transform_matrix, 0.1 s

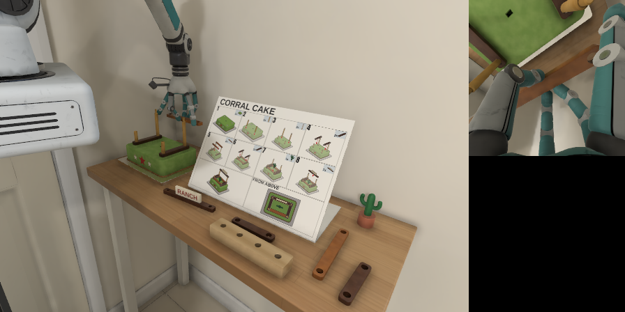R 526 464 982, 1 0 -100, 96 29 1, 21, tips 0 -19 146, 100 -32 140, 10 15 146, -11 15 146, -90 -29 144. Base. Camera 118 -485 1257, 52 76 -39, 83 -55 3
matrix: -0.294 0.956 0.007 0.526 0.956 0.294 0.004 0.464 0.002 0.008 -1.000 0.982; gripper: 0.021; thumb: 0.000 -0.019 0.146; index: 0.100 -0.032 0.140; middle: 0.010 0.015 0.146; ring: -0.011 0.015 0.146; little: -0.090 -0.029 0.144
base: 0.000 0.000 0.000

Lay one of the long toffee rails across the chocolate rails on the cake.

matrix: -0.292 0.956 0.003 0.495 0.956 0.292 0.000 0.459 0.000 0.003 -1.000 1.020; gripper: 0.007; thumb: 0.000 -0.007 0.140; middle: 0.005 0.005 0.141; ring: -0.006 0.006 0.141
